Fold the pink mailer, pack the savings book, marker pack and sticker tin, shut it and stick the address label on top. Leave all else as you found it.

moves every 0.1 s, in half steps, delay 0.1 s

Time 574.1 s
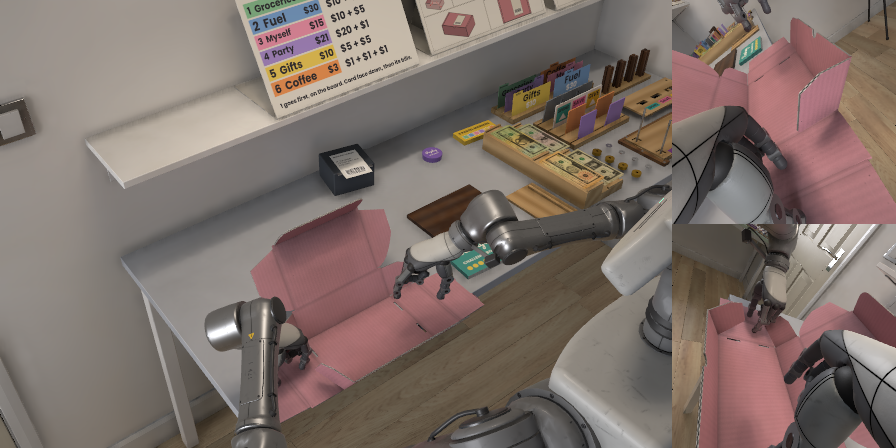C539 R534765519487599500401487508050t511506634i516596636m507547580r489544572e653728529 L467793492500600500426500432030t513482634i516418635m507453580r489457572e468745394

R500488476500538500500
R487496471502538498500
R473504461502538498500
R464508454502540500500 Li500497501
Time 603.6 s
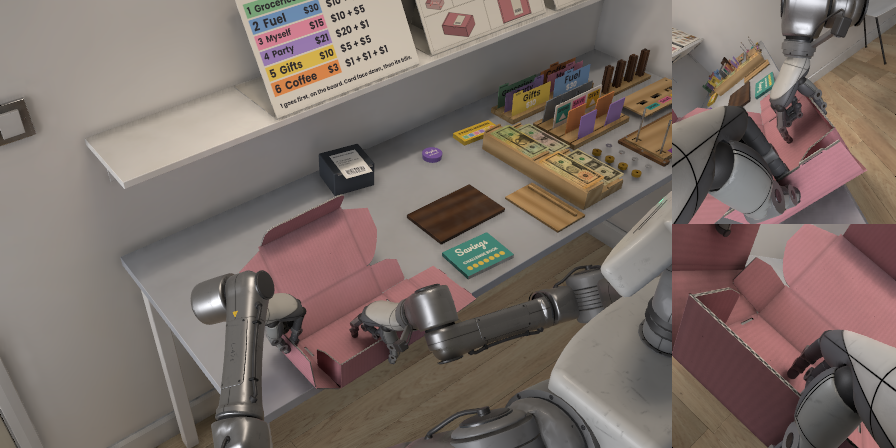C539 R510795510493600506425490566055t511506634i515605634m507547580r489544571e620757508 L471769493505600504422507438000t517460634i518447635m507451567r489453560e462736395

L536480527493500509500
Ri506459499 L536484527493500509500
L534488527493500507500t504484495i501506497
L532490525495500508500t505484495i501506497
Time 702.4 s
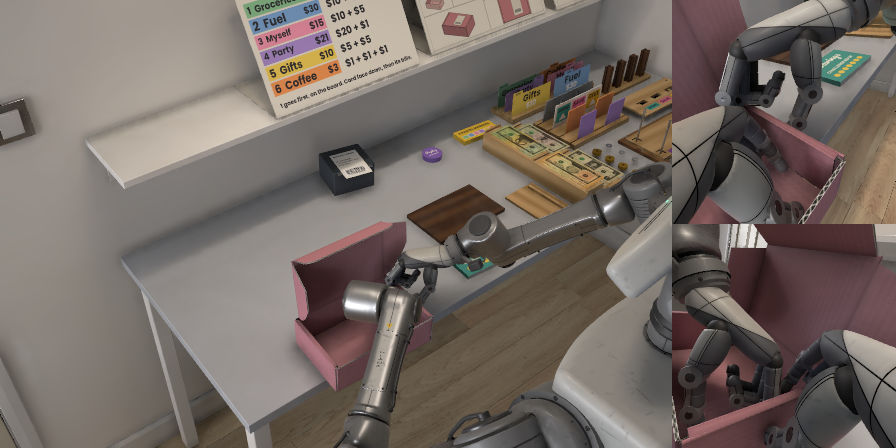C539 R526784534464589472408472529022t514524633i519578634m507547576r489543568e647716534 L528792520541591497506494400021t514475634i516422636m507453580r489457571e500764412

hold
Rm501498501 Li501490501
Rt503516497
L496500498498504500500
Rm501499501 L481488488498506500500i501491501
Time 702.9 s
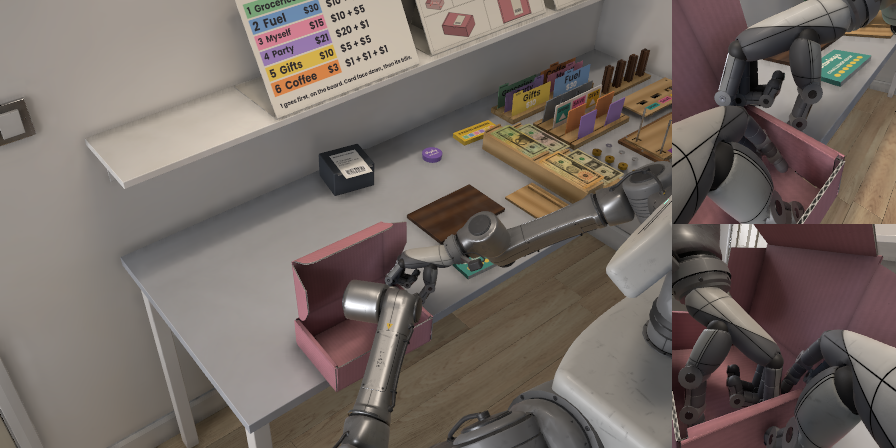C539 R526784534464589471408472529022t514524633i519578634m507546577r489543568e646716534 L528792520541591496505493400022t514475634i516421636m507453580r489457571e500764412

Rt503516497 L460478476499508506500
Rt503515497 L443472463498506520500i500498500
L437482464499502530500i499506499
Rt502513498m500499502 L437494482501500534500i499509499
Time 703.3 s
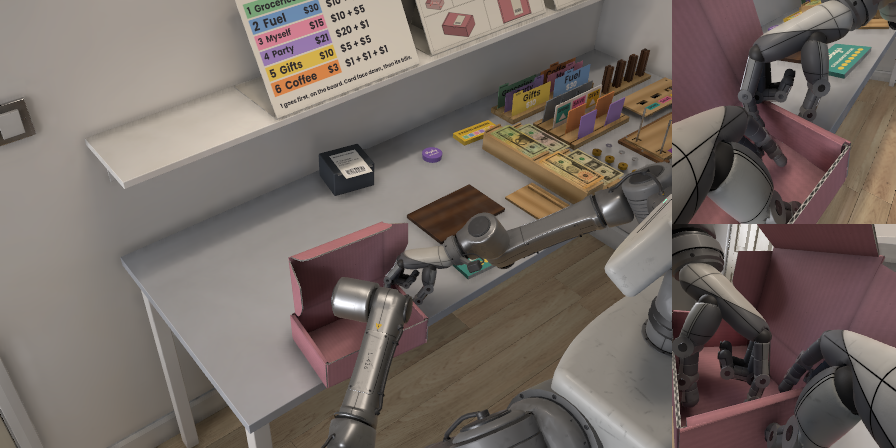C539 R526784534463589472409471529019t515527633i519578634m508547576r489543568e647717534 L518788514529596495503494400024t514474634i516415636m507453580r489457571e492762407

L438504496503500536500i500509499
Rt502512498 L441508505505498537500
L447518503503498530500
Rt502511498 L462530500502498520500
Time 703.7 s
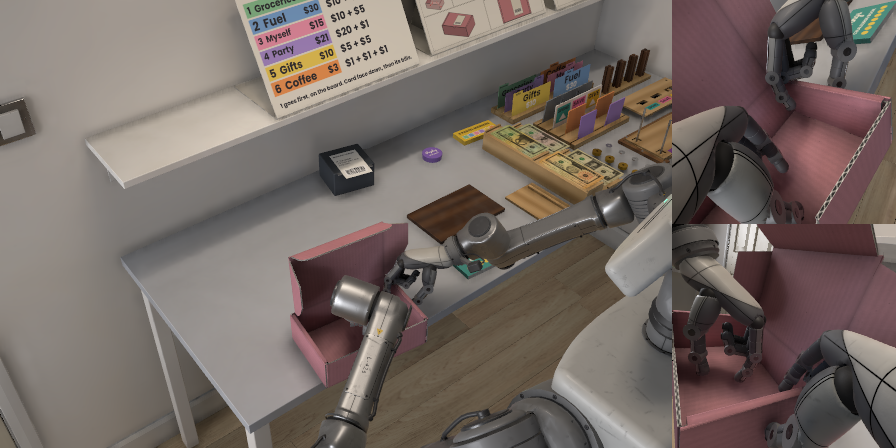C539 R526784534463589472409471529019t515528634i519578634m507547577r489543568e647717534 L505790514505600498505497400020t514475634i516424635m507453580r489457571e489760406

Rt502510498m501498502 L476530498
Rt502509498 L490518497502500504500
hold
Rt502508498 L496506500498500500500i499500500
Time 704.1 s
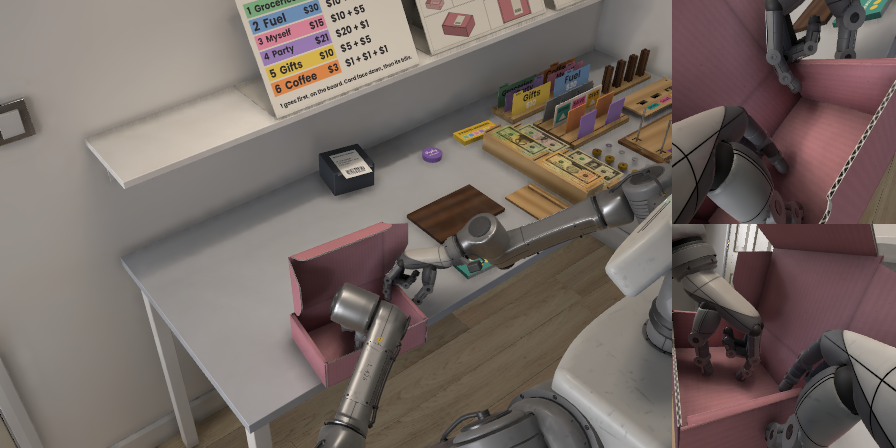C539 R526784534463588472409471529019t515528634i519578634m507547577r489543568e647717534 L502793514499600499505499400020t514475634i517424635m507453580r489457571e489761405

Rm500498501
Rt501507498
hold
Rt501507498 L496510498
L496516498
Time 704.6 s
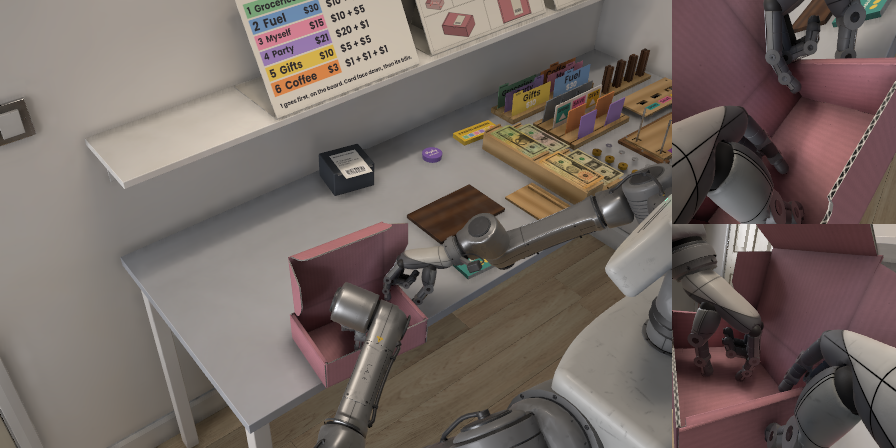C539 R525784534463588472409471530019t515527633i519578634m507546576r489543568e647717534 L502793514500600499505499400020t514475634i516425635m507453580r489457571e489761405

Rt501506499 L496522498i499499501
L496526498
L496530496i499498501
Li499497501
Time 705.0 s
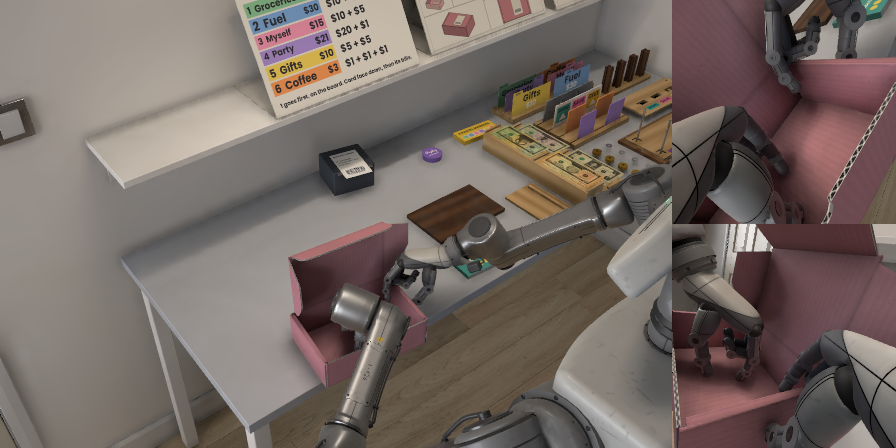C539 R525784534463588472409471530020t515527633i519578634m507546577r489543568e646717534 L502793514499600500505500400020t514476634i516426635m507453580r489457571e489761405

Rt501505499 Lt500498500
Rm501499502 Li499496501
hold
R501524494t499498501i497501501m500500504r500500503 L496532496
R504502498t500501501i498500501m499500503 L496536496i499496501
R508468501t500504500i499496500m499500500r500501500 L496540496i499495501
R510428499t499496500i499500500m500500501r500500501 Li499494501
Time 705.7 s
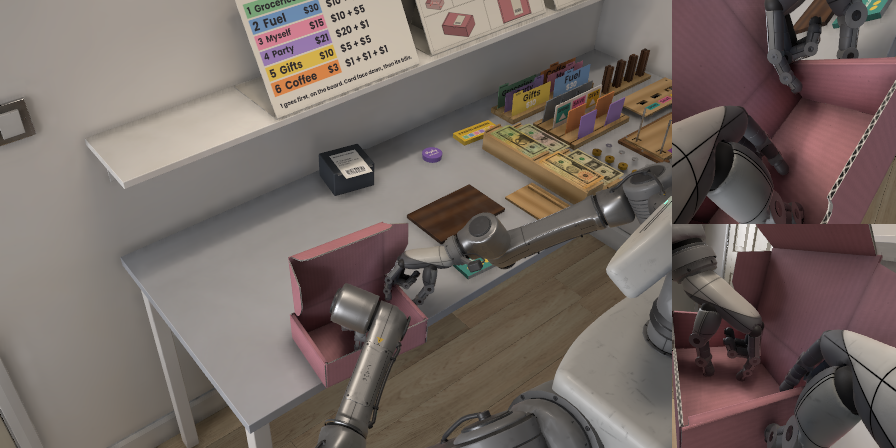C539 R526783533464588470409473530020t515526634i517579635m507547580r489543571e647714535 L502793514500600500505500400020t514476634i516427635m507453580r489457571e489761405

R516422503502494502500t500499500i499499500 Lt501496499
R521456516509484509500i499501500 Lt501495500i499492502
R523488528515476513500t501510499i501492499m500500499r500500499 Li499492502
R527502535517472516500t500500501i500500501m500501500r501500500 Lt501495500i499492502
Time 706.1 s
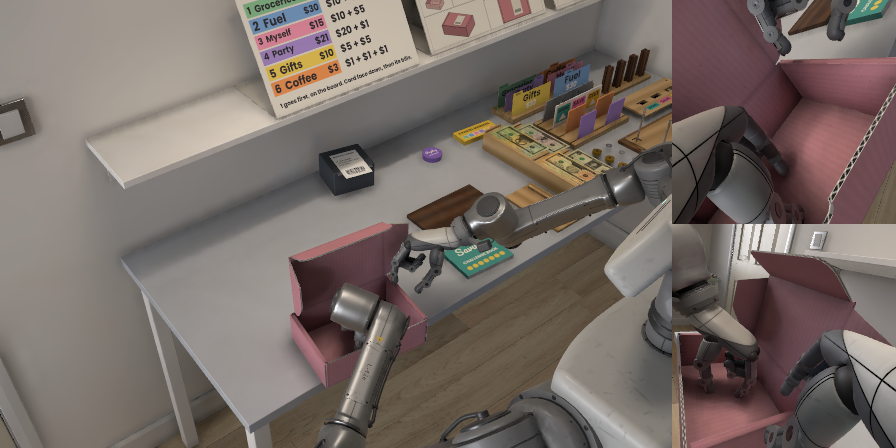C539 R530771535463588471408468522020t515526634i516578635m507547580r489543571e654710535 L502793514500600500505500400020t514476634i516426635m507453580r489457571e489761405

R527504535517470516500t500499500i500500501r500500501 Li499491502
R525504534519470516500t499496501i499501501r500500501 Lt501494500
R523502532519472516500 Li499490502
R525502532519474516500 Lt501494499i499489501
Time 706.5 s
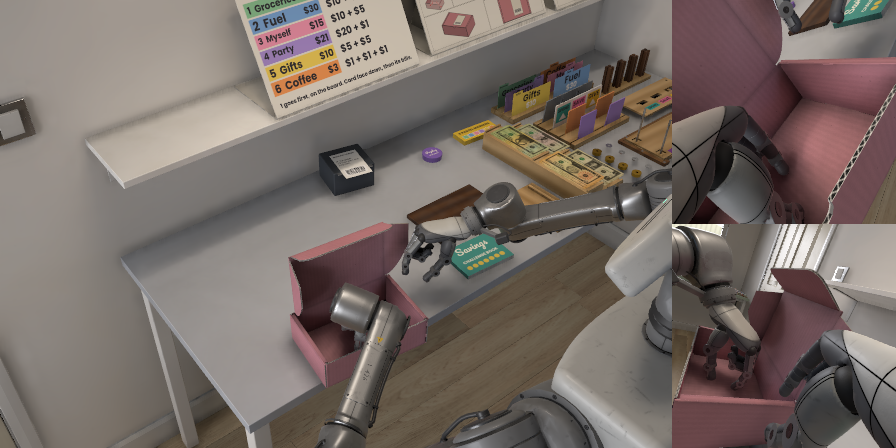C539 R537771543458587475411455494019t515527634i516576636m507547580r489543572e657719531 L502793514500600500505500400020t514476634i516426635m507453580r489457571e489761405

R525504534517472516500 Lt501494499
R523504534519472516500 Lt501494499i499489501
R516504526515478511500
R507502513 Lt501493499i498489502
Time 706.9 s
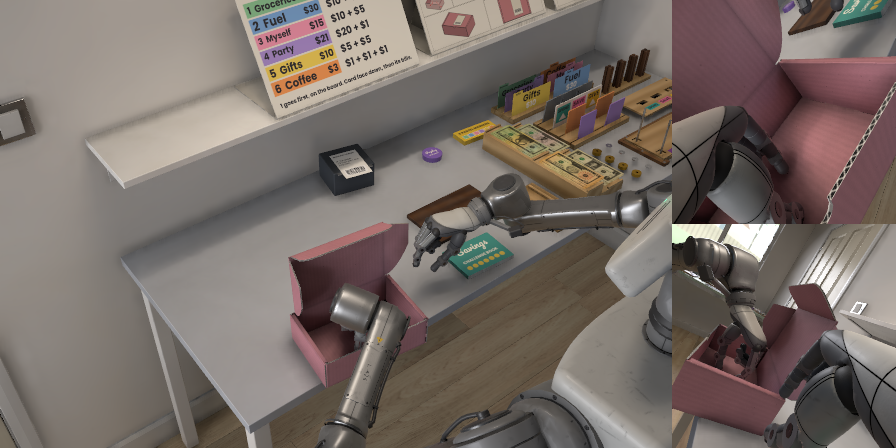C539 R542771549453585478419448474019t515527635i516575636m507547580r489543572e656724530 L502793514500600499505499400020t514476634i517426635m507453580r489457571e489761405

Li498488502
R498500500498500500500
hold
R498502500500500500500 Li498487503
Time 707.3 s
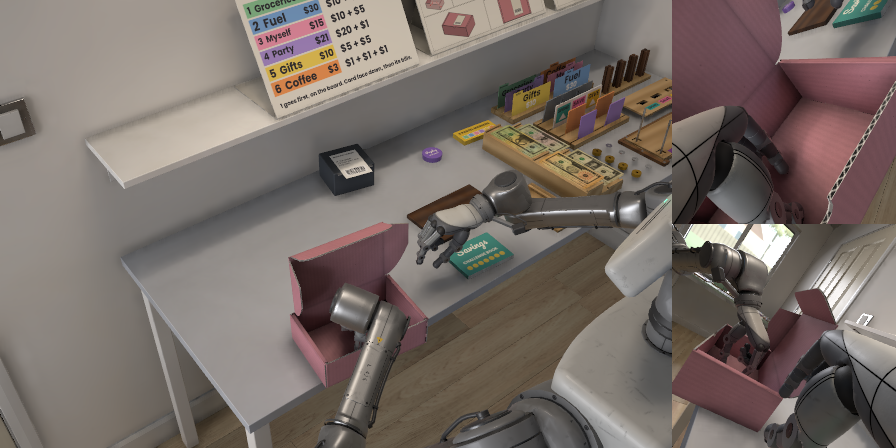C539 R542771550452585478420447471019t515527635i516575636m507547580r489543572e656724530 L502793514500600500505500400020t514476634i516426635m507453580r489457571e489761405

Lt501492500
R491500515
R482496541502504504500 Li498484502
R475492558503506508500 Lt500499500i498483501
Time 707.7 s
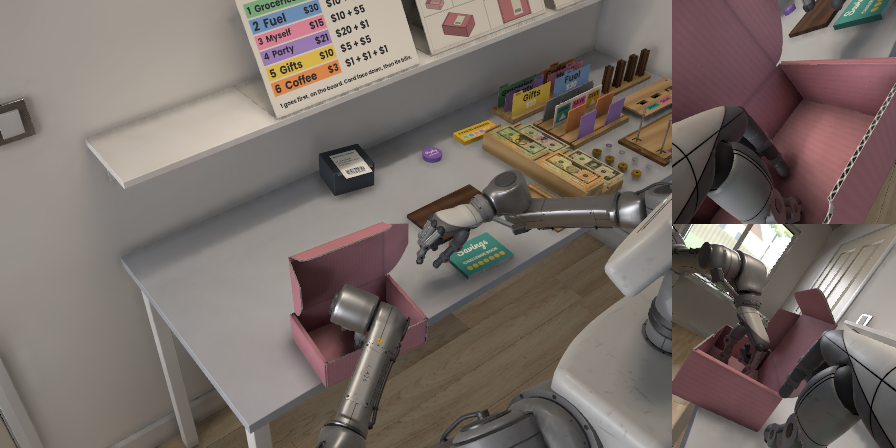C539 R541770552451585478420447471019t515527635i516575636m507547580r489543572e653724530 L502793514500600501505501400013t515470634i516427636m507453580r489457571e489761404

R476492564503506508500 Lt500501500
R466494543501504506500 Li498483501
R452498502 Lt499503500i498483501
R463500464 Lt499504501i498482502
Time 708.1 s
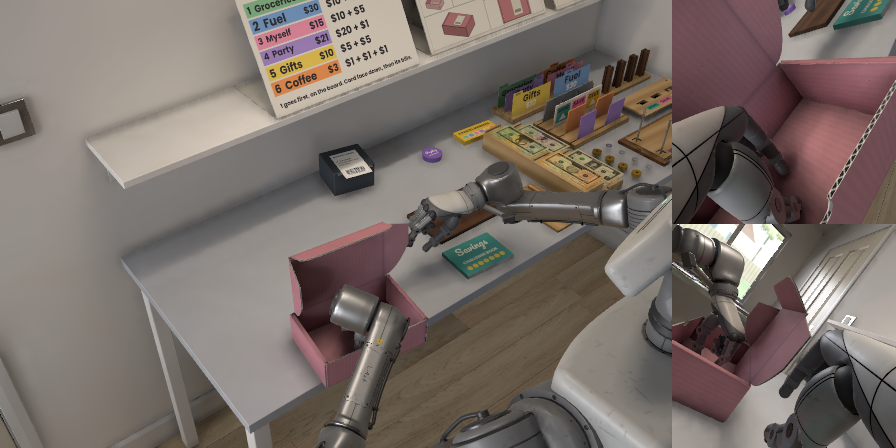C539 R534769562446582480423443473019t515527635i516575636m507547580r489543572e644726531 L502793514500600501505501400013t515469633i516427635m507453580r489457571e489761404

R497498445502502500500 Lt499505501i498481502
R522498440 Lt499506501
R520500436 Lt499507501i498480501
R500498436500504500500 Lt499508502i498480502
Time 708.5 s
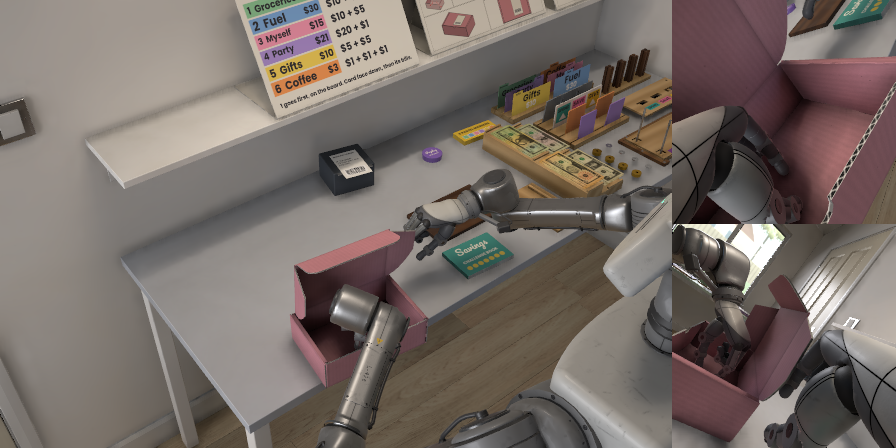C539 R535768552446582482422443473019t515527635i516575636m507547580r489543572e654727529 L502793514500600501505501400014t515470633i517427635m507453580r489457571e489761404

R475494441500510500500 Lt499509502i498479502
R463492448498518500500i501501500 Lt498509502i498478502
R458494460498528500500 Lt498511502
R459496470500536500500i500506501 Li498477502
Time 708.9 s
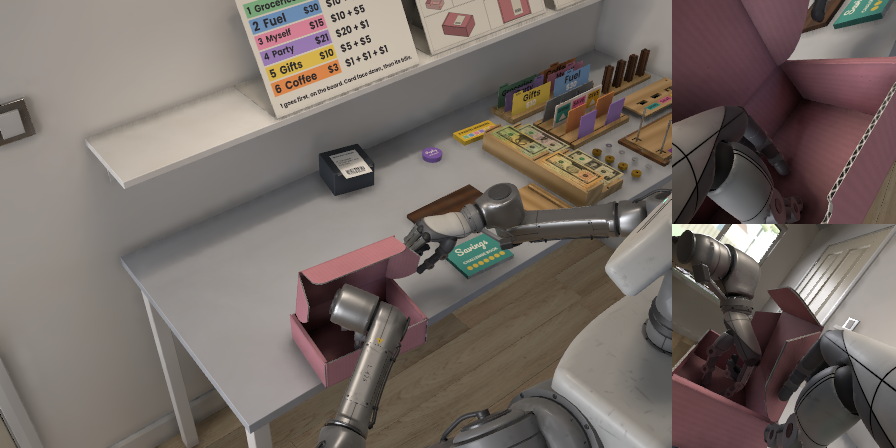C539 R531767541445582488420443482016t515527635i517570635m507547580r489543572e657727528 L502793514500600500505500400014t515470633i517427635m507453580r489457571e489761405

R460498478502540500500i500507501 Lt498513502
R461500484500540502500i500507501 Li498476501
R459500488500538502500i500506500 Lt498514501
R458502496500540500500i499506500 Lt497515501i497475501
